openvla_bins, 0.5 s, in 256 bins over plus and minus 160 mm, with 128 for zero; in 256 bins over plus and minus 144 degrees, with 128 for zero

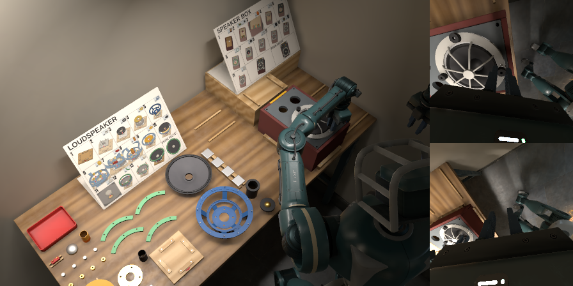R 689 -55 1420, 1 60 80, 51 69 -52, 26. L 448 -68 1581, 1 59 81, 32 76 -56, 17. Base. Camera 1430, 0 -59 -81

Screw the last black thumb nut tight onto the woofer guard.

128 128 128 128 128 128 59 129 138 140 128 128 128 0 128 128 128
